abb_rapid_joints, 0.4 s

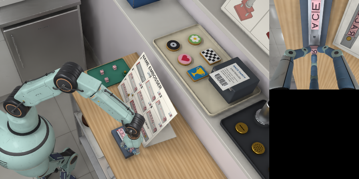R joints 75 38 86 11 54 -24, 136 -546 71, 0 1 -100, 55 -83 -1, 18, tips 0 -18 146, 16 9 147, -12 7 145. Torso joints 254. Base. Camera -484 -876 1544, 51 29 -81, 54 -84 5
MoveAbsJ [74.5,37.9,86.1,10.7,54.4,-24.2], vmax, fine, tool0;
g_MoveTo 17.9;
Set_thumb [0.0,-18.1,146.1];
Set_index [16.4,9.1,146.5];
Set_middle [-12.0,6.9,145.2];
Set_torso [253.7];
Set_base [0.0,0.0,0.0];

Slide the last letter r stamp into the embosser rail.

MoveAbsJ [74.3,37.8,87.2,10.5,52.7,-21.0], vmax, fine, tool0;
g_MoveTo 13.9;
Set_thumb [0.0,-15.5,145.2];
Set_index [14.8,6.4,145.4];
Set_middle [-12.3,7.1,144.9];
